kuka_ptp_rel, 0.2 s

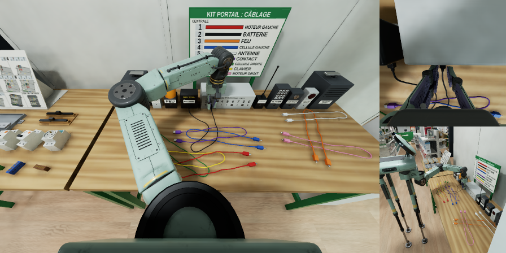R joints -35 99 84 96 -95 -93 -61, 760 -119 58, 9 0 -100, 0 -100 0, 19. Torso joints 585. Base. Head 0 50. Camera 233 0 510, 64 0 -77, 0 -100 0

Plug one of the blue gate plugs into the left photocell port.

PTP_REL {A1 -0.21, A2 2.04, A3 -2.29, A4 0.18, A5 -2.53, A6 -1.57, A7 3.96}
